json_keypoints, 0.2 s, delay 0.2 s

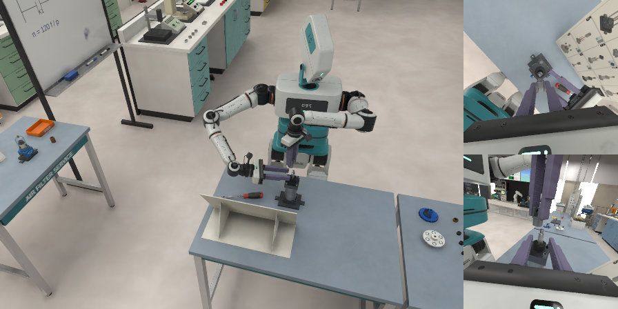R 436 -59 195, -17 98 -14, 99 17 0, 42. L 418 -46 265, 0 0 -100, 83 -57 0, 25. Base. Camera 1636 -54 1348, -74 -17 -65, -20 98 -3
{"right": {"points": [455.6, -176.4, 211.7, 405.1, -64.4, 195.2, 466.4, -54.0, 195.3]}, "left": {"points": [418.1, -45.4, 384.8, 436.6, -58.3, 264.9, 399.7, -33.0, 264.8]}, "base": [0.0, 0.0, 0.000]}

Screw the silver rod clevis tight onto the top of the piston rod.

{"right": {"points": [450.1, -146.6, 207.1, 399.9, -34.5, 190.5, 461.2, -24.2, 190.4]}, "left": {"points": [418.8, -44.9, 384.3, 427.2, -50.9, 264.3, 410.3, -39.3, 264.3]}}
